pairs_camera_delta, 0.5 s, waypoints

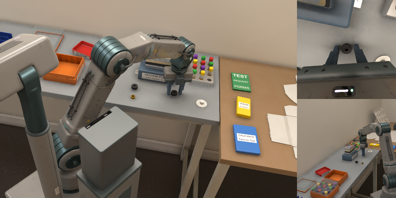R 109 -31 1342, -9 71 70, 99 -3 16, 39. Base. Camera 931, 9 -70 -70

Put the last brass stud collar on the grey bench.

position x=+6 y=-56 z=-50 rotation rx=-1.9 ry=+15.4 rz=+15.3 grip=-9
